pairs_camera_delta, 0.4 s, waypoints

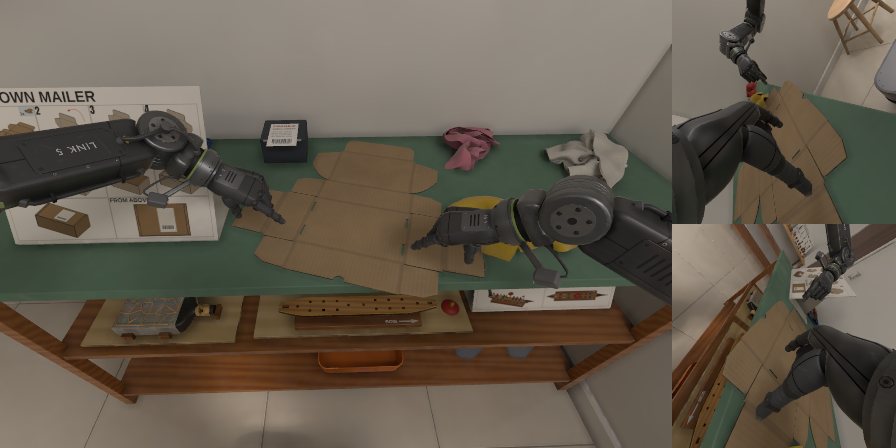R 180 49 521, -6 46 89, -97 -25 6, 57, tips 13 -9 104, 13 85 105, 5 37 63, -8 34 56, -18 32 50. L -144 -13 572, 21 51 84, -94 -12 31, 57, tips 13 9 104, 13 -85 105, 5 -37 62, -8 -33 55, -18 -33 50. Base. Head -2 45. Camera 488, 0 -70 -71

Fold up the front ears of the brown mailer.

R: position x=-1 y=+27 z=+39 rotation rx=-0.3 ry=+0.1 rz=+0.4 grip=-20 thumb thumb_x=+0 thumb_y=+12 thumb_z=-6 index index_x=+0 index_y=-13 index_z=-11 middle middle_x=+0 middle_y=+0 middle_z=+0 ring ring_x=+0 ring_y=+0 ring_z=+0 little little_x=+0 little_y=+0 little_z=+0 | L: position x=+3 y=+27 z=+49 rotation rx=+0.1 ry=-0.1 rz=+0.1 grip=-20 thumb thumb_x=+0 thumb_y=-12 thumb_z=-6 index index_x=+0 index_y=+14 index_z=-11 middle middle_x=+0 middle_y=+0 middle_z=+0 ring ring_x=+0 ring_y=+0 ring_z=+0 little little_x=+0 little_y=+0 little_z=+0 | base forward=+0 left=+0 turn_left=+0.0 | head pan=+0.1 tilt=+0.0
